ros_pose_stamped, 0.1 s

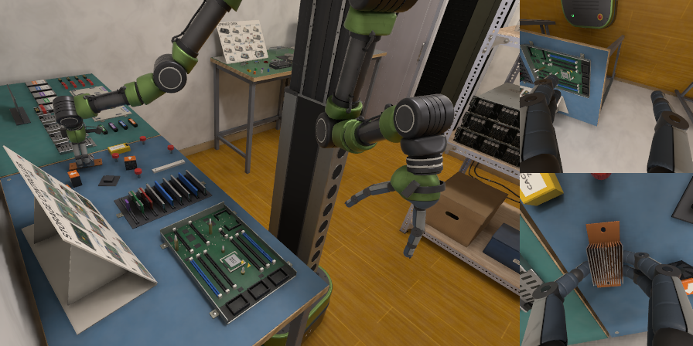R 519 -567 30, 0 0 -100, 34 94 0, 39, tips 0 -28 145, 12 28 146, -12 28 146. L 257 429 255, 18 -25 -95, 4 97 -25, 126, tips 0 75 145, 12 -74 147, -12 -74 147. Base. Camera 805 569 702, -61 -55 -57, -70 71 7
right_pose: {position: {x: 0.5194, y: -0.5674, z: 0.0298}, orientation: {x: -0.175, y: -0.985, z: -0.001, w: 0.002}}
right_gripper: {position: 0.0387}
right_thumb: {thumb_x: 0.0000, thumb_y: -0.0281, thumb_z: 0.1448}
right_index: {index_x: 0.0115, index_y: 0.0277, index_z: 0.1465}
right_middle: {middle_x: -0.0115, middle_y: 0.0277, middle_z: 0.1463}
left_pose: {position: {x: 0.2575, y: 0.4288, z: 0.2550}, orientation: {x: 0.011, y: 0.987, z: -0.128, w: 0.093}}
left_gripper: {position: 0.1261}
left_thumb: {thumb_x: 0.0000, thumb_y: 0.0752, thumb_z: 0.1454}
left_index: {index_x: 0.0115, index_y: -0.0741, index_z: 0.1465}
left_middle: {middle_x: -0.0115, middle_y: -0.0741, middle_z: 0.1465}
base: {forward: 0.0000, left: 0.0000, turn_left: 0.000}

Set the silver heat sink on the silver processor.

right_pose: {position: {x: 0.5163, y: -0.5406, z: 0.0698}, orientation: {x: -0.122, y: -0.993, z: -0.001, w: -0.002}}
right_gripper: {position: 0.0238}
right_thumb: {thumb_x: 0.0000, thumb_y: -0.0126, thumb_z: 0.1405}
right_index: {index_x: 0.0115, index_y: 0.0158, index_z: 0.1439}
right_middle: {middle_x: -0.0115, middle_y: 0.0148, middle_z: 0.1433}
left_pose: {position: {x: 0.2573, y: 0.4289, z: 0.2551}, orientation: {x: 0.011, y: 0.987, z: -0.129, w: 0.093}}
base: {forward: 0.0000, left: -0.0001, turn_left: 0.000}
